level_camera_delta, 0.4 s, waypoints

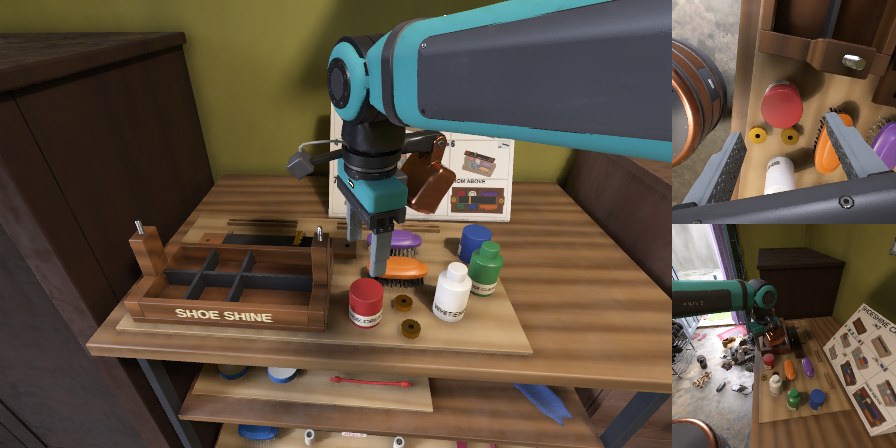R 38 298 383, -1 100 0, -33 -1 94, 72. Camera 1245, -1 55 83, 100 1 0

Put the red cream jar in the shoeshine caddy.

R504586499500503499500
